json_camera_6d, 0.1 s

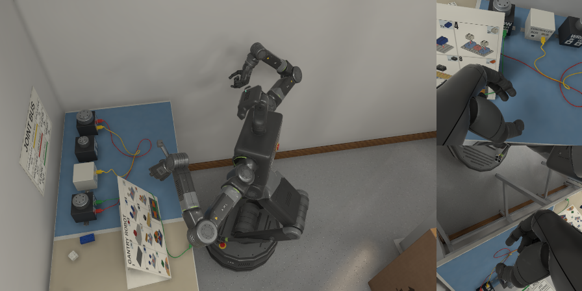R 75 -345 1971, -84 18 52, 23 97 2, 18, tips 15 24 124, 15 70 126, 6 43 74, -10 40 66, -21 39 60. L -267 90 1668, -6 -12 99, 81 -59 -3, 38, tips 15 -20 124, 24 -73 125, 6 -73 126, -10 -41 66, -22 -39 60. Base. Camera 1652, 3 -61 -79
{"right": {"position": [0.075, -0.345, 1.971], "rotation": [0.497, -0.137, 0.857, 0.227, 0.974, 0.024], "gripper": 0.018, "thumb": [0.015, 0.024, 0.124], "index": [0.015, 0.070, 0.126], "middle": [0.006, 0.043, 0.074], "ring": [-0.010, 0.040, 0.066], "little": [-0.021, 0.039, 0.060]}, "left": {"position": [-0.267, 0.090, 1.668], "rotation": [-0.590, -0.796, -0.134, 0.806, -0.592, -0.028], "gripper": 0.038, "thumb": [0.015, -0.020, 0.124], "index": [0.024, -0.073, 0.125], "middle": [0.006, -0.073, 0.126], "ring": [-0.010, -0.041, 0.066], "little": [-0.022, -0.039, 0.060]}, "base": [0.000, 0.000, 0.000]}

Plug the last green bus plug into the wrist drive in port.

{"right": {"position": [0.074, -0.346, 1.972], "rotation": [0.497, -0.136, 0.857, 0.228, 0.974, 0.022], "gripper": 0.018, "thumb": [0.015, 0.024, 0.124], "index": [0.015, 0.070, 0.126], "middle": [0.006, 0.043, 0.075], "ring": [-0.010, 0.040, 0.066], "little": [-0.021, 0.039, 0.060]}, "left": {"position": [-0.268, 0.088, 1.669], "rotation": [-0.590, -0.797, -0.132, 0.805, -0.592, -0.026], "gripper": 0.038, "thumb": [0.015, -0.019, 0.125], "index": [0.024, -0.073, 0.125], "middle": [0.006, -0.073, 0.126], "ring": [-0.010, -0.041, 0.067], "little": [-0.021, -0.040, 0.059]}, "base": [-0.001, 0.003, 0.009]}
